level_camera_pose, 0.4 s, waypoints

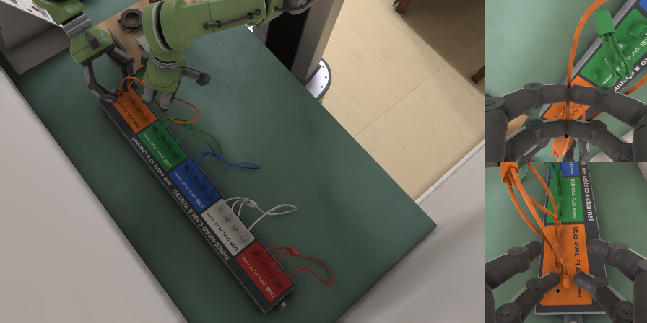R -229 904 519, 50 63 -60, -77 2 -64, 42, tips 18 -29 146, 18 28 146, -18 15 148, -18 -14 148. L -123 851 484, -15 99 5, -30 0 -95, 0, tips 18 9 132, 18 -5 132, -18 -6 132, -18 7 132. Base. Camera 980, 6 93 36, 100 -6 0
R443726380550563440423502436042t500500500i500500500m500500500r500500500 L469713371485599505470500405000t500500500i500500500m500500500r500500500 B500500500

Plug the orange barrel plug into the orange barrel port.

R443726380550563440423502436033t500504500i500496500m500510499r500489499 Lt500485489i500522483m500522484r500479485
